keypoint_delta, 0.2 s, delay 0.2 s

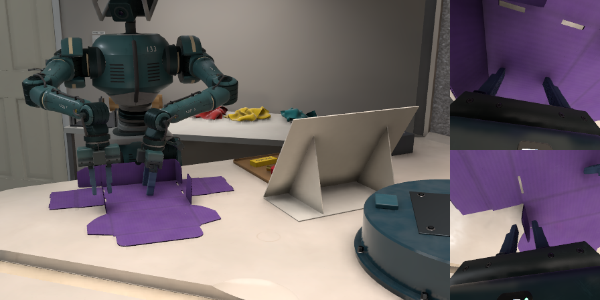R -341 482 1344, 4 99 -9, 96 -2 28, 29. L -236 526 1489, -17 98 -5, 28 0 -96, 80. Base. Camera 542, 0 27 96, 100 1 0

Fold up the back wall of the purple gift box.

R503509500506500502493500498 L500510500500500496498499505 B500500500
